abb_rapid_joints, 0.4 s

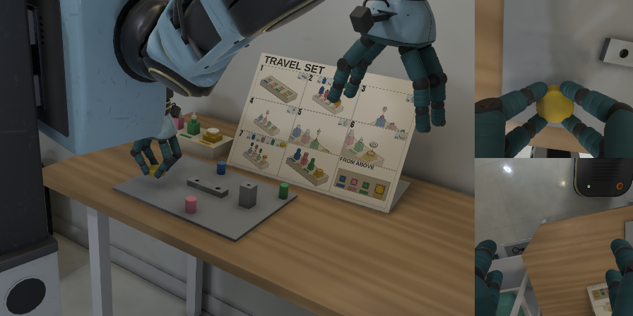R joints 50 129 -29 130 126 -94 -74, 259 -398 1137, 0 0 -100, 0 100 0, 112, tips 19 -66 131, 19 66 131, -19 66 131, -19 -66 131. L joints 75 56 -109 130 -118 72 11, 313 173 814, 0 0 -100, 37 -93 0, 11, tips 20 14 128, 19 -14 129, -19 -14 130, -19 15 130. Torso joints 708. Base. Camera -348 -750 1350, 64 65 -41, 73 -68 6
T_ROB_R: MoveAbsJ [49.8,129.4,-28.5,130.3,126.5,-93.9,-74.4], vmax, fine, tool0;
T_ROB_R: g_MoveTo 111.7;
T_ROB_R: Set_thumb [18.6,-65.8,131.2];
T_ROB_R: Set_index [18.6,65.7,131.2];
T_ROB_R: Set_middle [-18.6,65.7,131.2];
T_ROB_R: Set_ring [-18.6,-65.7,131.2];
T_ROB_L: MoveAbsJ [74.9,56.0,-109.5,129.6,-117.9,72.0,11.1], vmax, fine, tool0;
T_ROB_L: g_MoveTo 11.1;
T_ROB_L: Set_thumb [20.4,13.6,128.2];
T_ROB_L: Set_index [18.6,-13.7,129.4];
T_ROB_L: Set_middle [-18.6,-13.7,129.5];
T_ROB_L: Set_ring [-18.6,15.5,129.7];
Set_torso [708.4];
Set_base [0.0,0.0,0.0];

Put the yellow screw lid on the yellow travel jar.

T_ROB_R: MoveAbsJ [49.9,129.4,-28.6,130.3,126.5,-93.9,-74.4], vmax, fine, tool0;
T_ROB_L: MoveAbsJ [73.8,56.5,-100.8,118.9,-110.3,73.5,41.3], vmax, fine, tool0;
T_ROB_L: g_MoveTo 0.0;
T_ROB_L: Set_thumb [18.0,-7.9,116.8];
T_ROB_L: Set_index [18.6,21.2,106.4];
T_ROB_L: Set_middle [-18.6,22.3,105.5];
T_ROB_L: Set_ring [-18.6,-20.9,106.4];
